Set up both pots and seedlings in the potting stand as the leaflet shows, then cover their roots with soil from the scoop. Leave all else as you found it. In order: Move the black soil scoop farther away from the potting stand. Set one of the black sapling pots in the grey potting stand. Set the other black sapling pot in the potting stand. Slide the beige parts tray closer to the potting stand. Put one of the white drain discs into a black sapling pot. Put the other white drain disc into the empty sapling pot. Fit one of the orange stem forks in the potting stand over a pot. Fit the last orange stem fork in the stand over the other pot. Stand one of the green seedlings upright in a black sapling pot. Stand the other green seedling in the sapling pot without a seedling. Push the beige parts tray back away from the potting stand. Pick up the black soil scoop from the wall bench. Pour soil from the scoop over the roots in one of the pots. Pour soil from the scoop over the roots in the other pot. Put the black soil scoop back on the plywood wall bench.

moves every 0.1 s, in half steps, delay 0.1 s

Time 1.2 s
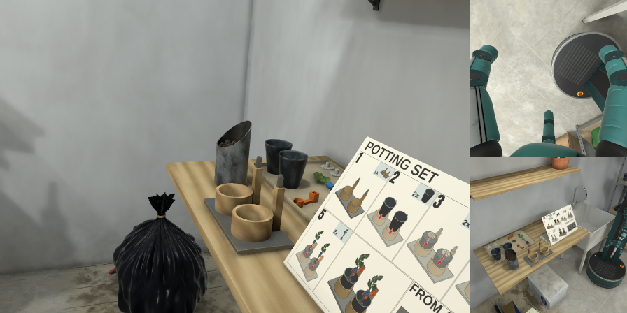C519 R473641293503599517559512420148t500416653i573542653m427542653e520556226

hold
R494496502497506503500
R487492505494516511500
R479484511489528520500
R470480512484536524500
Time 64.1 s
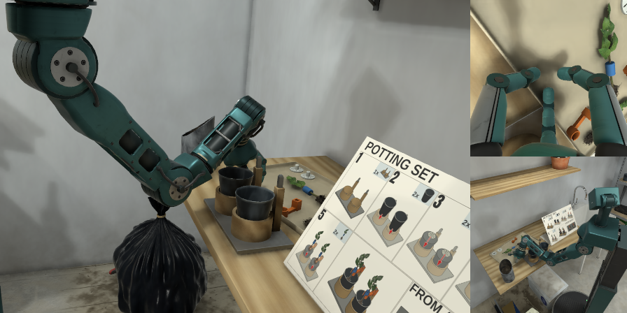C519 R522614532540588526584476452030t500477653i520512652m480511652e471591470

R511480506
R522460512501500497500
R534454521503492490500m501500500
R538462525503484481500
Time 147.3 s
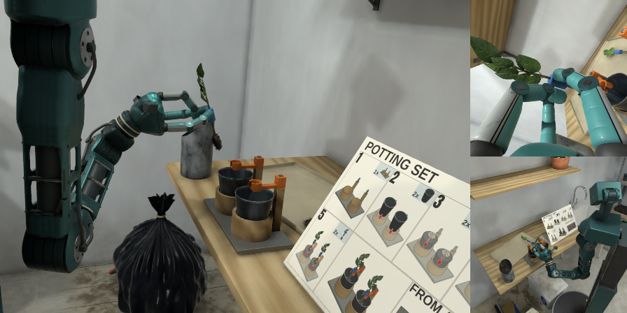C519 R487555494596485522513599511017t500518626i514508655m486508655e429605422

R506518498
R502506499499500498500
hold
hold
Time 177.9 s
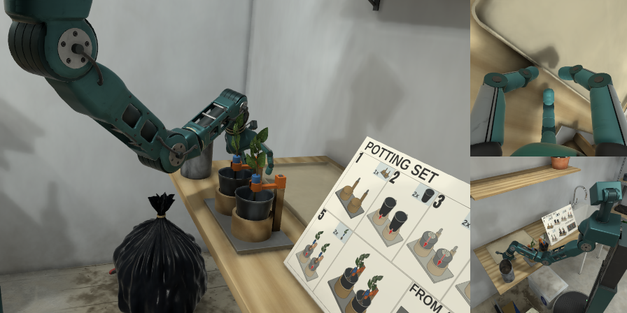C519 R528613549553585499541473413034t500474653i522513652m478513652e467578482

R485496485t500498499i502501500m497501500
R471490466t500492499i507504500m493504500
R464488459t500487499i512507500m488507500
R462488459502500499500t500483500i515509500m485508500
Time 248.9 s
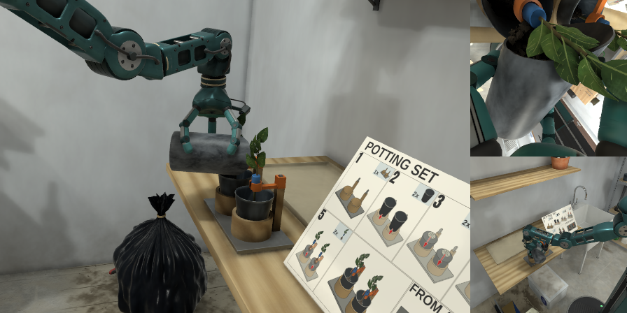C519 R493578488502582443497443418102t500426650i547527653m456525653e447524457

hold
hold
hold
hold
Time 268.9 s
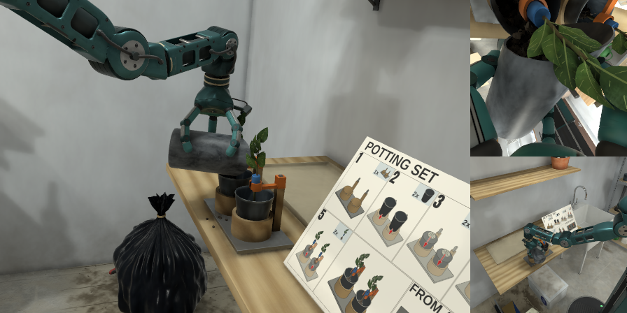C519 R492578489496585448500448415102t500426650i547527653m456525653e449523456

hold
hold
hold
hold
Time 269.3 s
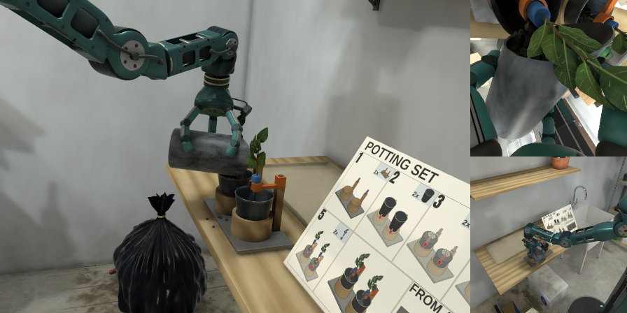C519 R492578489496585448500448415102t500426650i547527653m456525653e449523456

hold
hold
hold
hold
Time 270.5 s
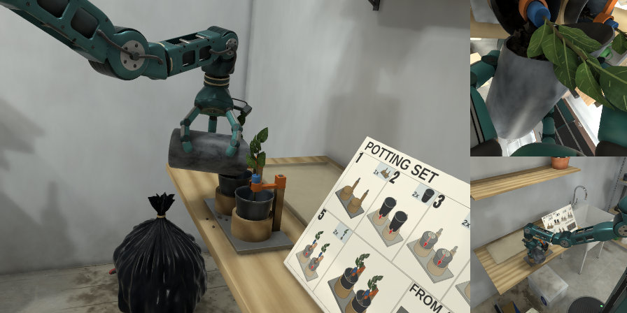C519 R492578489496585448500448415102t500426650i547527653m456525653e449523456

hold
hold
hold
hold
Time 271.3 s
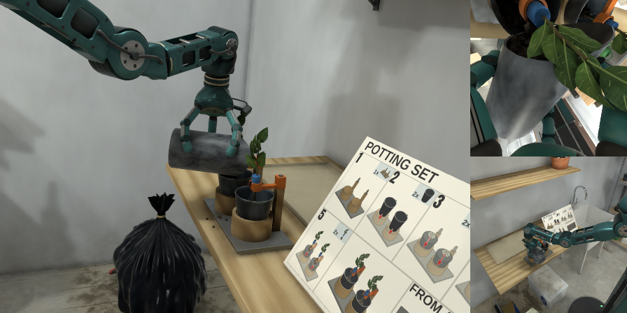C519 R492578489496585448500448415102t500426650i547527653m456525653e449523456

hold
hold
hold
hold
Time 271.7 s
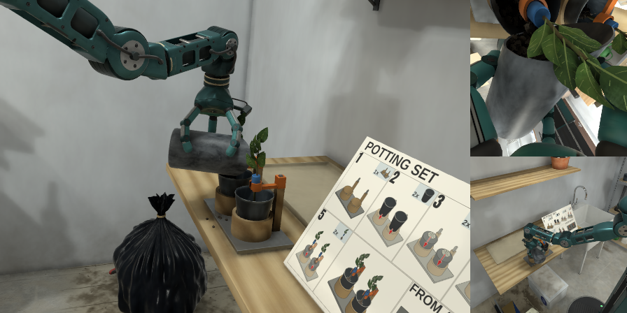C519 R492578489496585448500448415102t500426650i547527653m456525653e449523456

hold
hold
hold
hold
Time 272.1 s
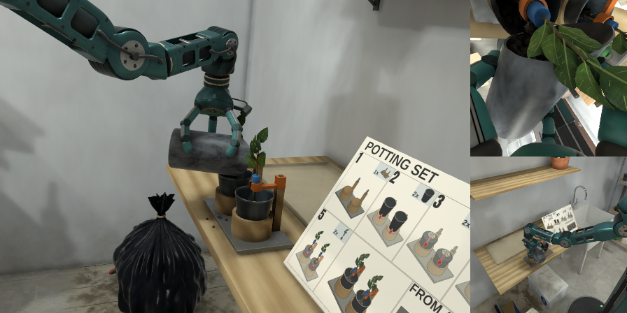C519 R492578489496585448500448415102t500426650i547527653m456525653e449523456

hold
hold
hold
hold
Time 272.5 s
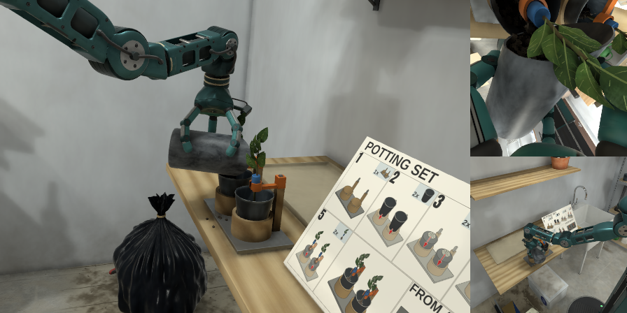C519 R492578489496585448500448415102t500426650i547527653m456525653e449523456

hold
hold
hold
hold
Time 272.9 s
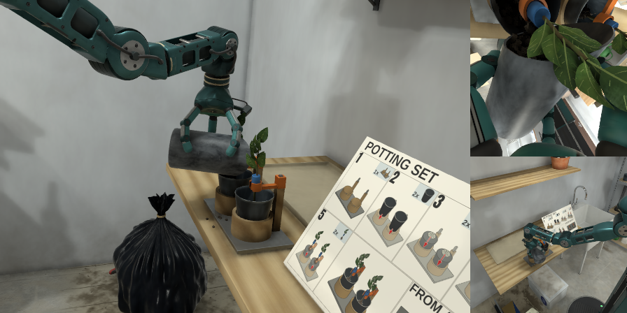C519 R492578489496585448500448415102t500426650i547527653m456525653e449523456

hold
hold
hold
hold
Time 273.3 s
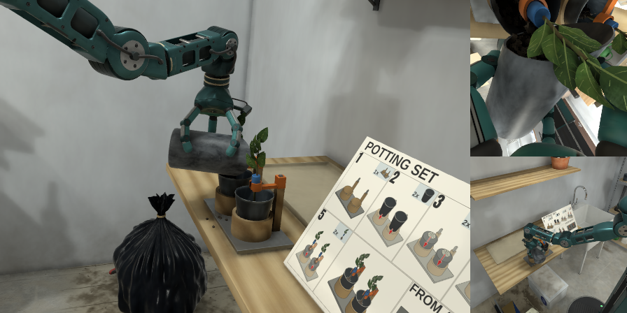C519 R492578489496585448500448415102t500426650i547527653m456525653e449523456

hold
hold
hold
hold
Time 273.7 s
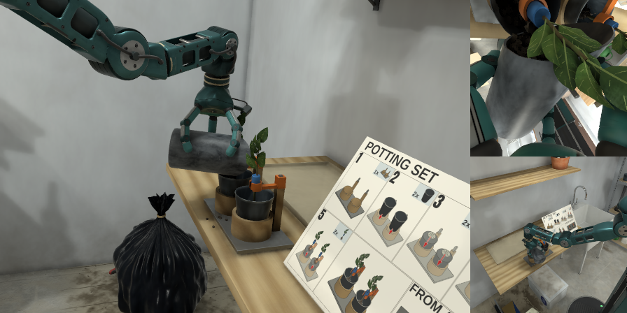C519 R492578489496585448500448415102t500426650i547527653m456525653e449523456

hold
hold
hold
hold
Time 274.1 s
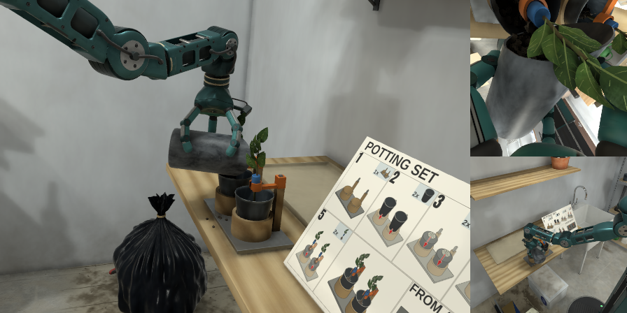C519 R492578489496585448500448415102t500426650i547527653m456525653e449523456

hold
hold
hold
hold
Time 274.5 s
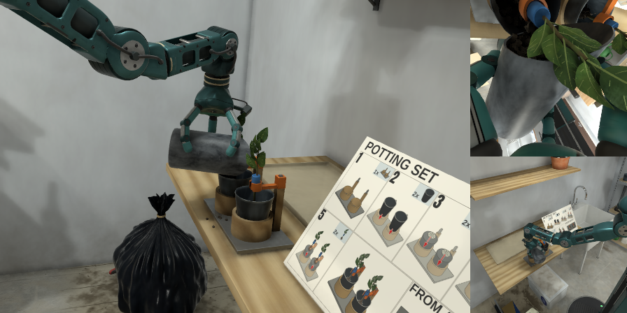C519 R492578489496585448500448415102t500426650i547527653m456525653e449523456

hold
hold
hold
hold
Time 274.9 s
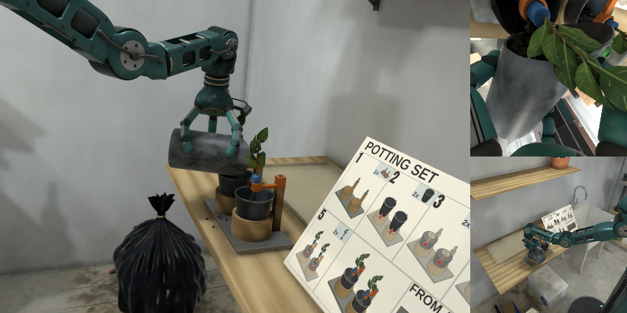C519 R492578489496585448500448415102t500426650i547527653m456525653e449523456

hold
hold
hold
hold
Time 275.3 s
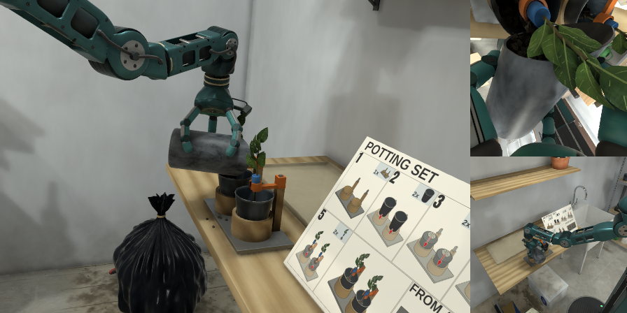C519 R492578489496585448500448415102t500426650i547527653m456525653e449523456

hold
hold
R503496492501486502500
R507496486501474502500
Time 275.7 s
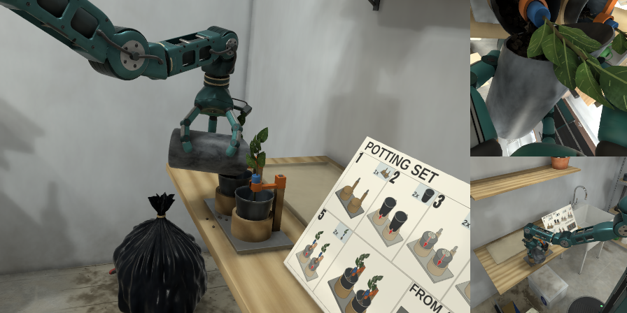C519 R492578489496585448500448415102t500426650i547527653m456525653e449523456

R501498493502492504500
R494496507502516504500
R493496514501528502500
R493496516503526501500
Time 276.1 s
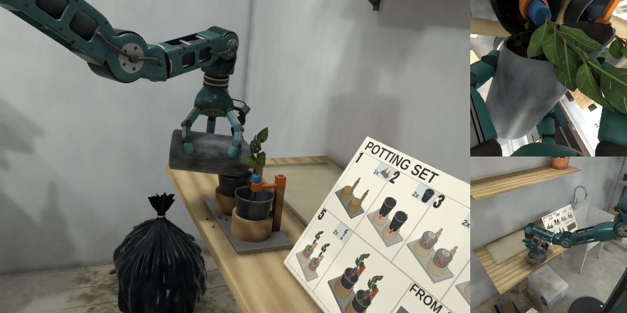C519 R492578488497585448505448415102t500426650i547527653m456525653e449524455

R499496503503504501500
R505496487503480501500
R509496479503466501500
R510496481501468502500
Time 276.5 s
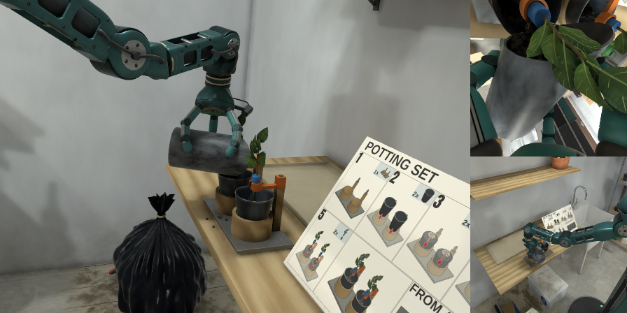C519 R492578489496586449502449414102t500426650i547527653m456525653e450524455

R502496495501492502500
R495498509502518504500
R490498519502528504500
R492496516501526502500
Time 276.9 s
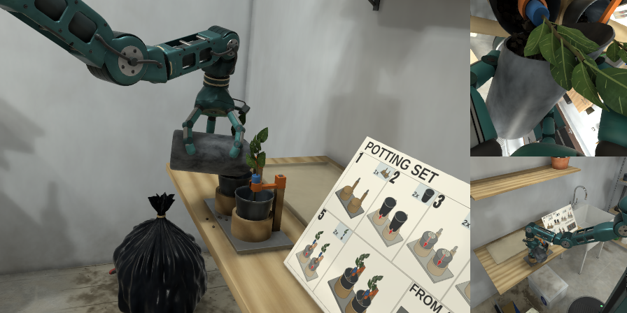C519 R493578487499586449508450414102t500426650i547527653m456525653e449525454

R498494501503504501500
R505496487503478501500
R509498479503466501500
R510496483501470502500
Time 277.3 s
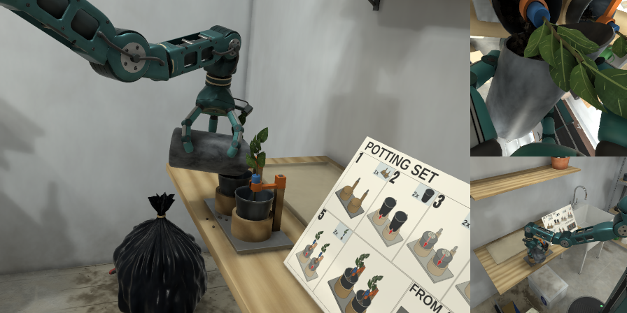C519 R493578488497586450506450414102t500426650i547527653m456525653e450525454

R504496494502492504500
R495496509502516504500
R489496515501528502500
R491496515501526502500
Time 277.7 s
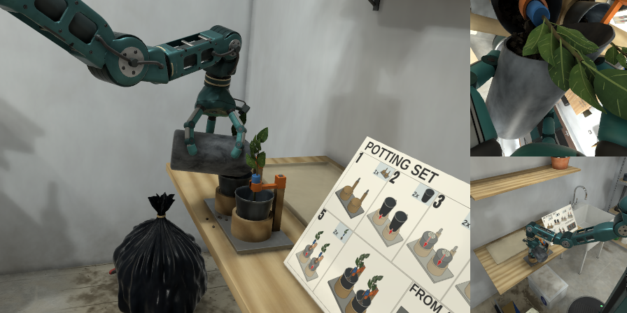C519 R494578486499587451512451414102t500426650i547527653m456525653e450525453

R498496501501504502500
R506496489503478501500
R511498480503466501500
R510496483503470501500
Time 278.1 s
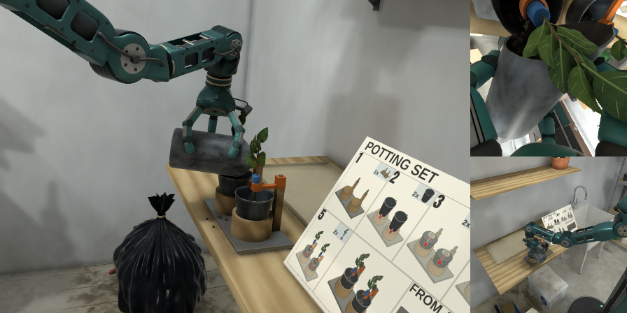C519 R493578487498587451510451413102t500426650i547527653m456525653e450525453

R502496495502492504500
R495496509502516504500
R491496515501528502500
R490496513501526502500
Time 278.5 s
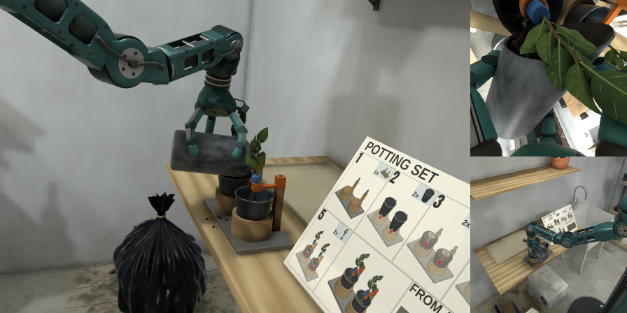C519 R494578486500588452516452414102t500426650i547527653m456525653e450526452

R498496501501504502500
R506496489501480502500
R511496480503468501500
R512496482503468503500
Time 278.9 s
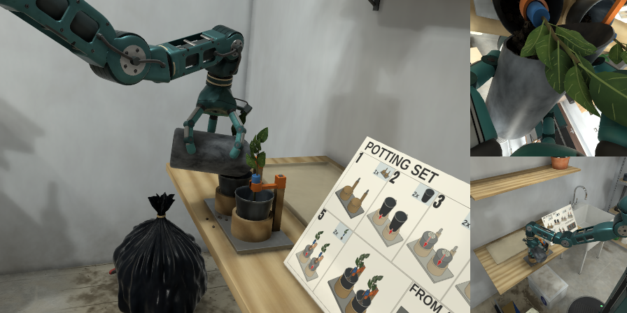C519 R494578486498588452513452413102t500426650i547527653m456525653e450525453

R502496495502492504500
R493496509501516502500
R489498515501528502500
R489496515501526502500
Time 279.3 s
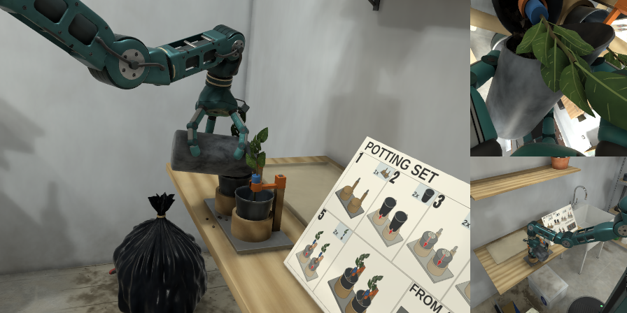C519 R495578485501588453520454414102t500426650i547527653m456525653e450526451

R497496503501504502500
R506496489503482501500
R505496487503482501500
R502496495501492502500
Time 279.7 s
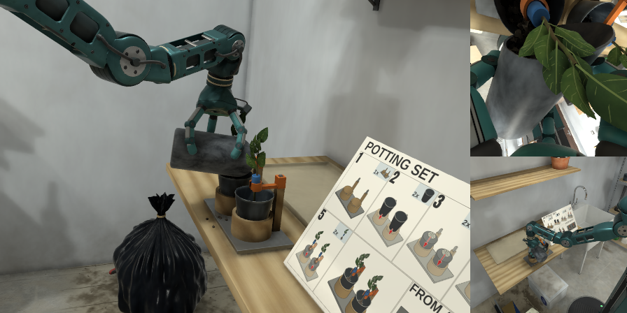C519 R494578486499588453516454413102t500426650i547527653m456525653e451526452

hold
hold
hold
hold
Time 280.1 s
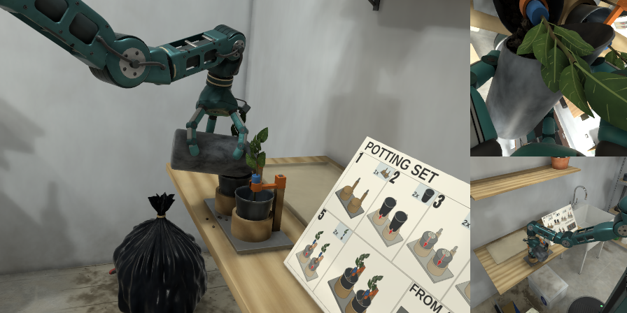C519 R495578485500588453520454413102t500426650i547527653m456525653e451526451

hold
hold
hold
hold
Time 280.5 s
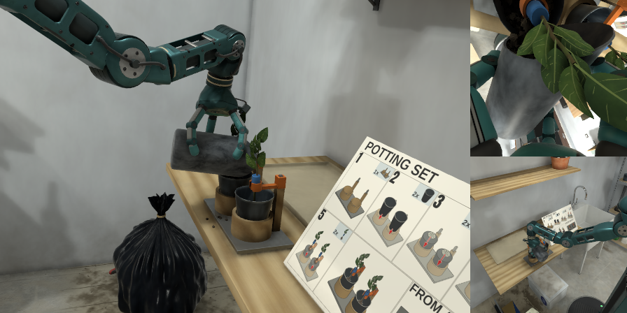C519 R495578485500588453519454413102t500426650i547527653m456525653e451526451

hold
hold
hold
hold
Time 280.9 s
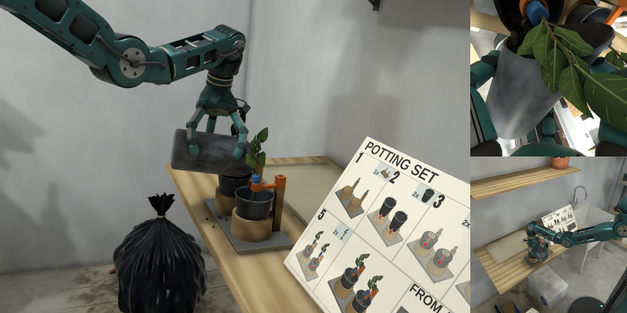C519 R495578485500588453519454413102t500426650i547527653m456525653e451526451

hold
hold
hold
hold
